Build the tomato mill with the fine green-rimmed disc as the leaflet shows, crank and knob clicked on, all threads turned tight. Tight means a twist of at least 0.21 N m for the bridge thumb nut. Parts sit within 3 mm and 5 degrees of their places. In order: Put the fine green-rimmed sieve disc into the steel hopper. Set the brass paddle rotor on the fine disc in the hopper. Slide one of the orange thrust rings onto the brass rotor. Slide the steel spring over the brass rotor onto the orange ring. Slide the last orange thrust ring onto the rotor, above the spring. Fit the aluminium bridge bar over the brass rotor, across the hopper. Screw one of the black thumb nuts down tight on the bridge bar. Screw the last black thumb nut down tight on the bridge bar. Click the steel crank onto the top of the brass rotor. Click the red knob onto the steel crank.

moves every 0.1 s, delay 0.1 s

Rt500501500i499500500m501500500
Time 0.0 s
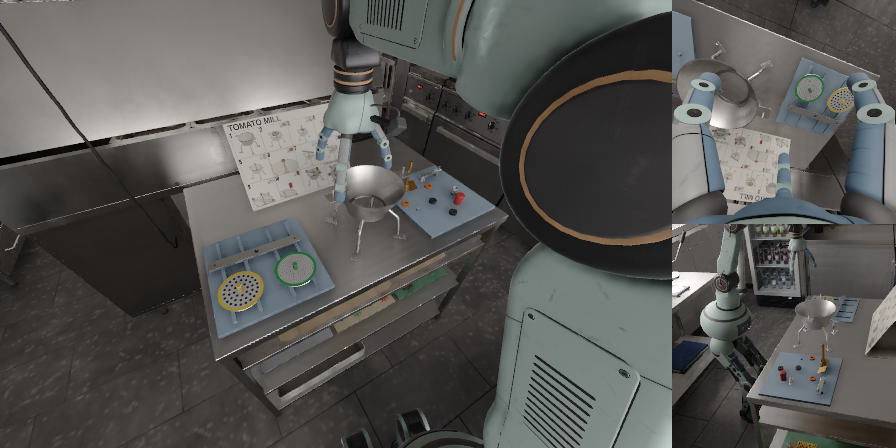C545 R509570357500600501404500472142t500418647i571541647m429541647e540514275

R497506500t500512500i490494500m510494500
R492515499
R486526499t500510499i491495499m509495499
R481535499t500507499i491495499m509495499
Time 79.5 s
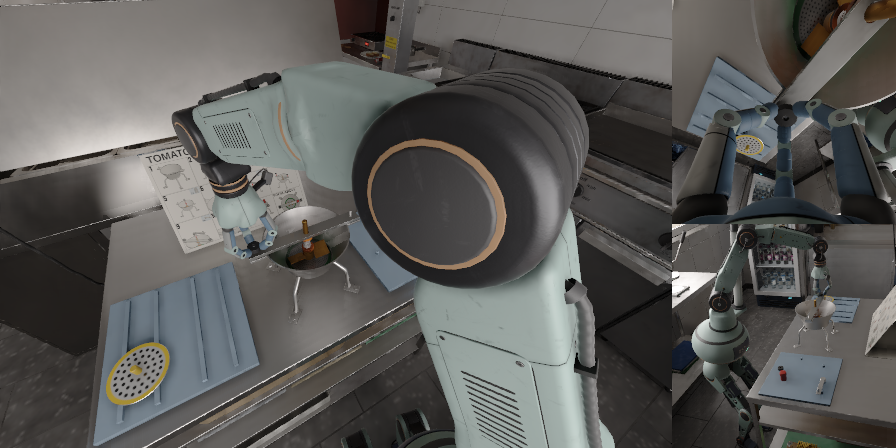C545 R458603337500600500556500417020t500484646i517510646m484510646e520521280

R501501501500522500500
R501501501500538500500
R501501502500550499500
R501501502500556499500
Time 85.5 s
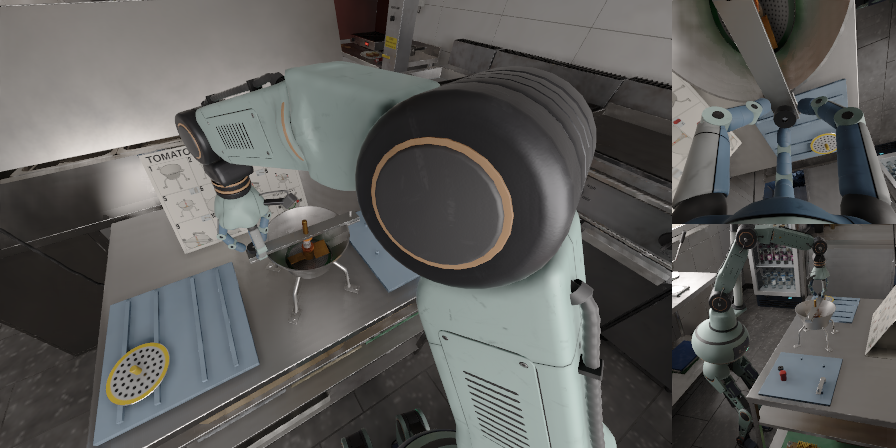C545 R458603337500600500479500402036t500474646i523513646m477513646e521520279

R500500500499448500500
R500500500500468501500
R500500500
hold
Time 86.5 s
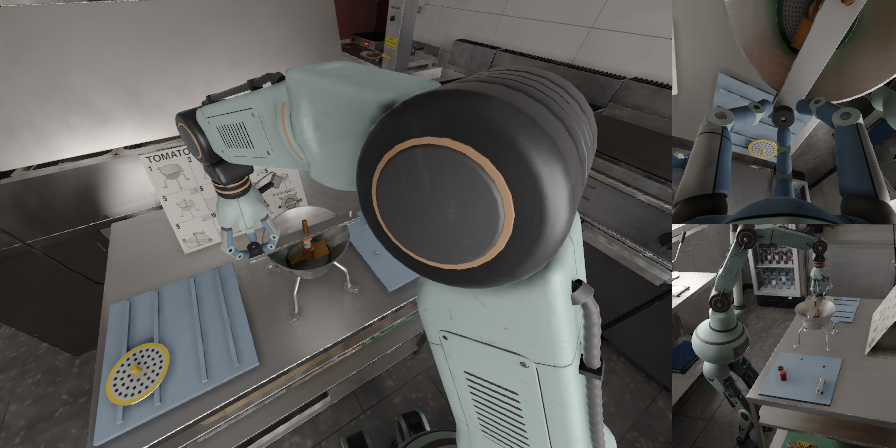C545 R458603337500600500537500407029t500478646i520512646m479512646e521520279

R500500500500503500500t500505500i496498500m504498500
R500500500500507500500t500501500i496498500m499500500
R500501500500515499500t500499500i496497500
R500501500500531499500t500504498i497498498m504497498
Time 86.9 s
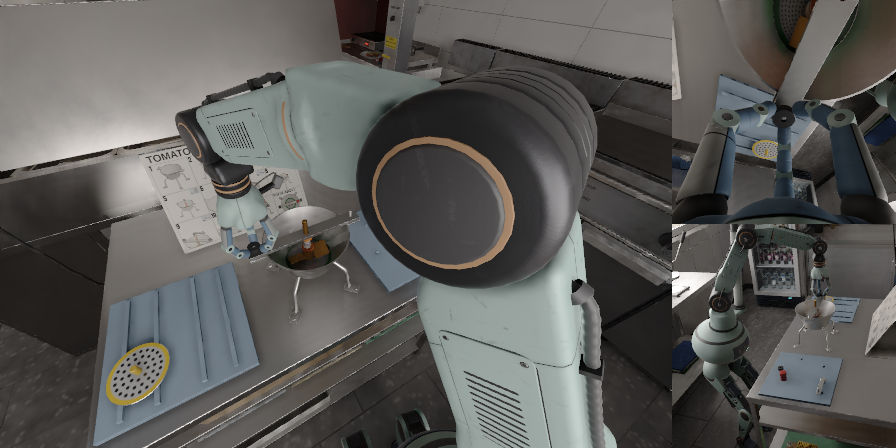C545 R458603337500600500529500404025t500481647i516510647m480512647e521521279

R500500500500547500500t500511496i491495495m513493495
R500500500501554500500t500515494i485493492m517490493
R500499500501555500500t500514494i483493491m516489492
R500499500500555500500t500514493i480493489m517486490
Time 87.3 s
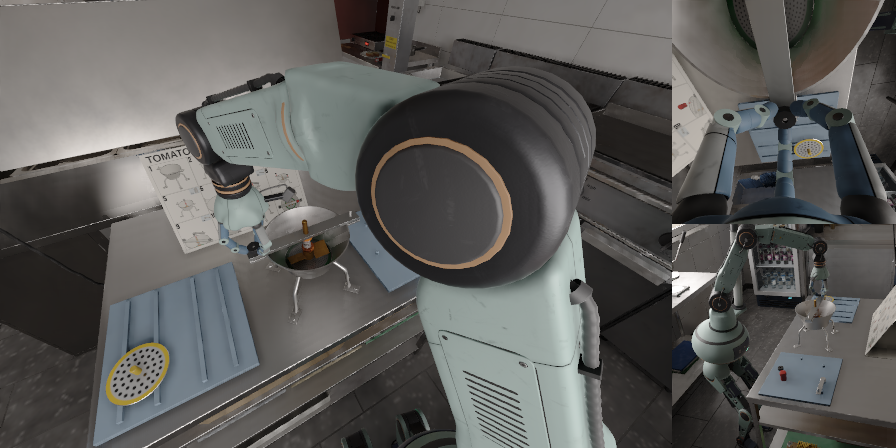C545 R459604337500600501460501408020t500484646i516507646m483512646e521520279

R500500500500556500500t500515492i479493488m517486489
R499499500500556499500m517485489
R499499501500556499500i478493488
R499499502500556500500
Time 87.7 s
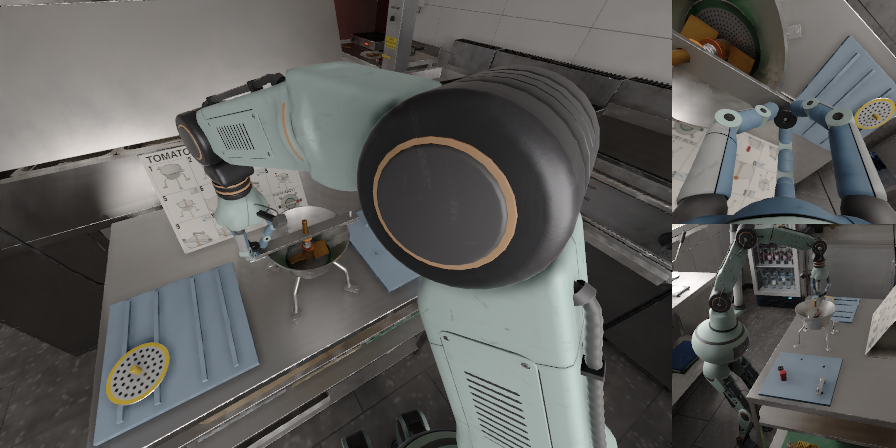C545 R459604337500600500405500469020t500484646i516507646m483512646e520521279

R499499502501555500500
R500499502501555500500i478495488
R500499503500556500500
R500499503500556500500i477495488m516484489
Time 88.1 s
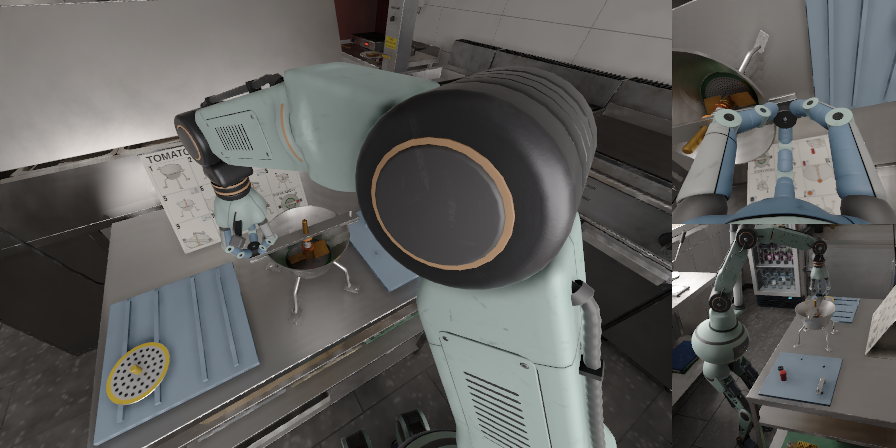C545 R459604336500600500413500550020t500484646i516507646m484512646e521520280

R501499503501556499500
R501499503501556499500
R502499504500556500500i477496488
R502499503500556500500
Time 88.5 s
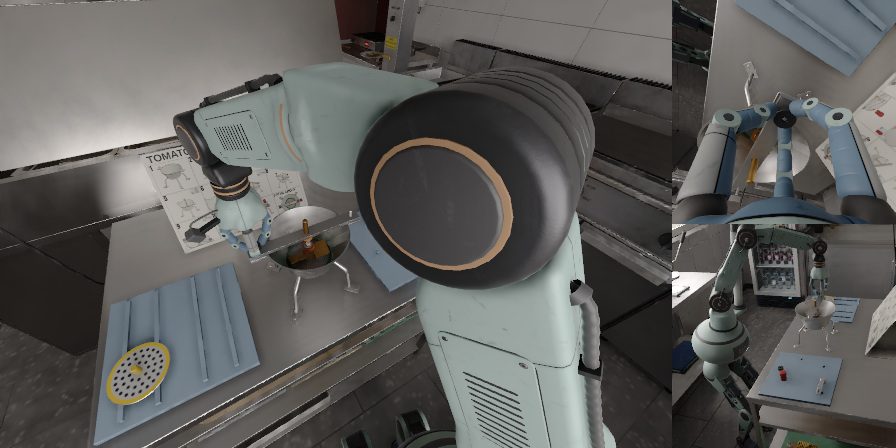C545 R458604336500600500480500598020t500483646i516506646m483510646e521521280

R503499503501555499500
R503499503501556499500i477497489m516485490
R503499502501556499500
R504499502501556499500
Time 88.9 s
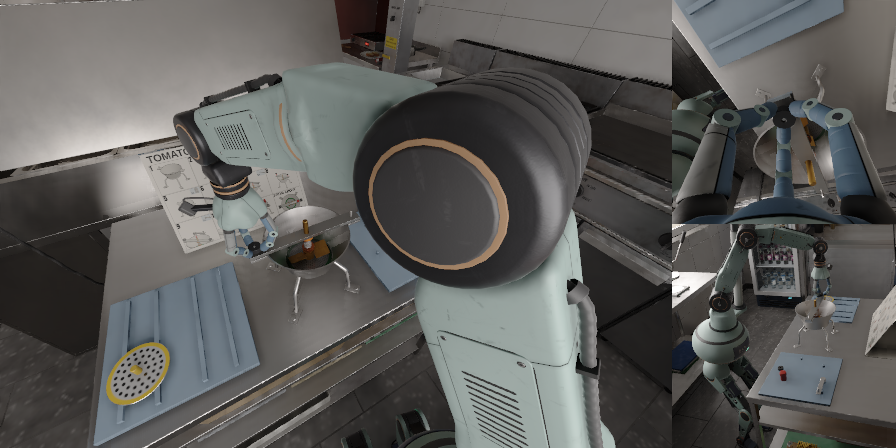C545 R458604337500600500560500580020t500483646i515507645m482509646e521521280

R504499501500556500500
R504499500500556500500t501516492i480497490m518487489
R504499500500555499500
R503499499500557499500
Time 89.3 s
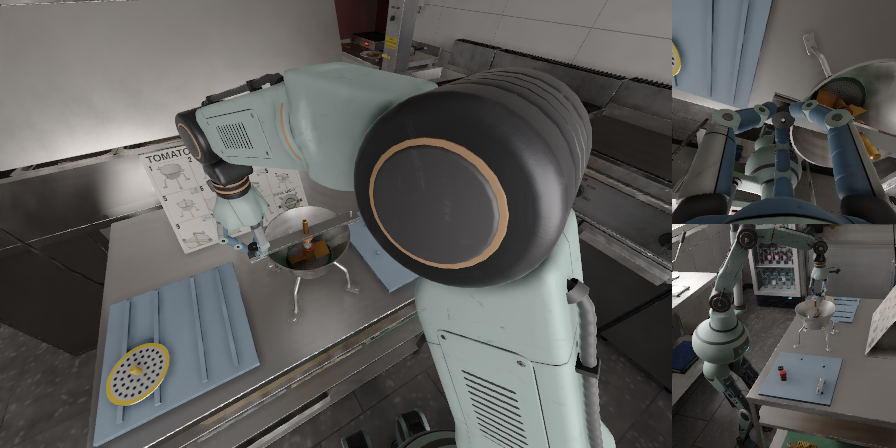C545 R458604337499600500600501508020t500482646i514507645m481508646e521521279

R503499499501552499500
R502499499501533499500
Rt501516492m520488488
hold
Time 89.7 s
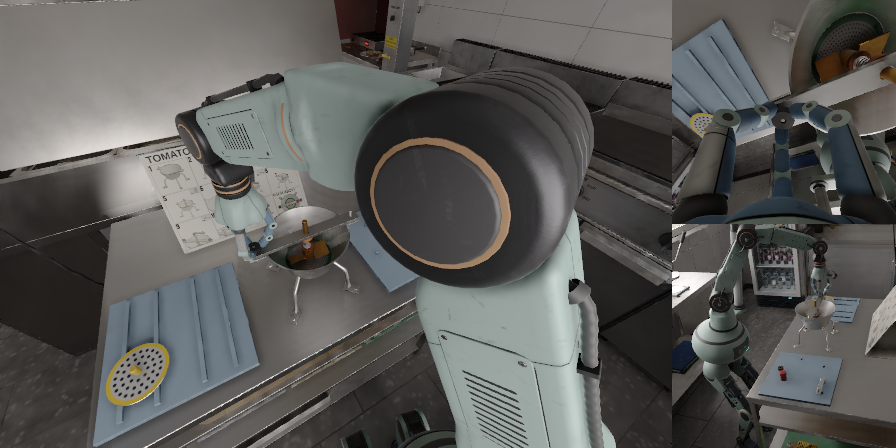C545 R458604337500600501586500450020t500483646i513508645m480508646e521521279

hold
Rt500508497i491498496m511494495
R501499498500497500500t500499500i499500500m500499500
R501499498499493500500t500498500i502501500m498501500
R501499498499486500500t500496500i503502500m497502500
